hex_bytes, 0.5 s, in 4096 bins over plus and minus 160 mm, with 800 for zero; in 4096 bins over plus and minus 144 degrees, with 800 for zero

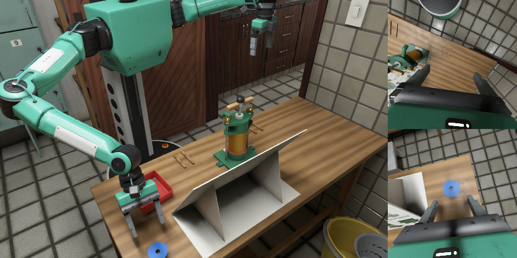R -155 684 471, 24 89 -40, -86 0 -50, 74. L 265 396 1098, 0 100 0, 69 0 72, 110. Base. Camera 768, -2 59 81, 100 3 0

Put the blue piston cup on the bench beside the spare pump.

81A8089037EC80D82253C801803800800800800000800800800
